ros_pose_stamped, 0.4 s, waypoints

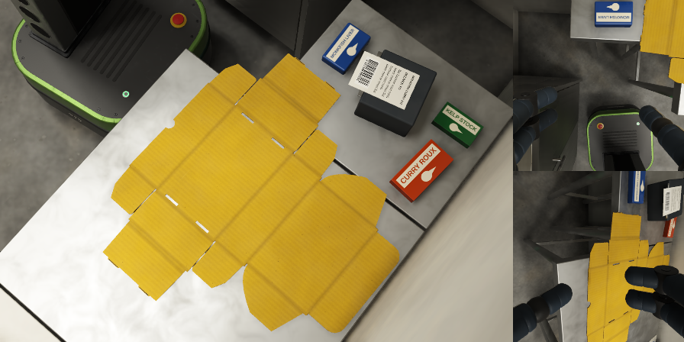R 369 -63 974, 61 0 -79, 79 0 61, 45, tips 0 -32 130, 12 31 131, -12 31 131. L 488 108 1015, 24 0 -97, -16 -99 -4, 80, tips 0 49 145, 12 -48 147, -12 -48 147. Base. Camera 813 -526 2030, -13 22 -97, 85 53 1
right_pose: {position: {x: 0.3692, y: -0.0628, z: 0.9736}, orientation: {x: 0.669, y: 0.669, z: 0.227, w: 0.230}}
right_gripper: {position: 0.0451}
right_thumb: {thumb_x: 0.0000, thumb_y: -0.0315, thumb_z: 0.1295}
right_index: {index_x: 0.0115, index_y: 0.0306, index_z: 0.1306}
right_middle: {middle_x: -0.0115, middle_y: 0.0306, middle_z: 0.1306}
left_pose: {position: {x: 0.4876, y: 0.1080, z: 1.0149}, orientation: {x: -0.989, y: 0.084, z: -0.121, w: 0.010}}
left_gripper: {position: 0.0796}
left_thumb: {thumb_x: 0.0000, thumb_y: 0.0490, thumb_z: 0.1454}
left_index: {index_x: 0.0115, index_y: -0.0477, index_z: 0.1467}
left_middle: {middle_x: -0.0115, middle_y: -0.0477, middle_z: 0.1467}
base: {forward: 0.0000, left: 0.0000, turn_left: 0.000}

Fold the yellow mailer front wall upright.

right_pose: {position: {x: 0.3666, y: -0.0601, z: 0.9748}, orientation: {x: 0.668, y: 0.668, z: 0.231, w: 0.232}}
right_gripper: {position: 0.0457}
right_thumb: {thumb_x: 0.0000, thumb_y: -0.0321, thumb_z: 0.1291}
right_index: {index_x: 0.0115, index_y: 0.0311, index_z: 0.1307}
right_middle: {middle_x: -0.0115, middle_y: 0.0311, middle_z: 0.1307}
left_pose: {position: {x: 0.4851, y: 0.1111, z: 1.0155}, orientation: {x: -0.989, y: 0.085, z: -0.122, w: 0.009}}
left_gripper: {position: 0.0800}
left_thumb: {thumb_x: 0.0000, thumb_y: 0.0493, thumb_z: 0.1458}
left_index: {index_x: 0.0115, index_y: -0.0481, index_z: 0.1467}
left_middle: {middle_x: -0.0115, middle_y: -0.0481, middle_z: 0.1467}
base: {forward: 0.0089, left: -0.0180, turn_left: -0.014}
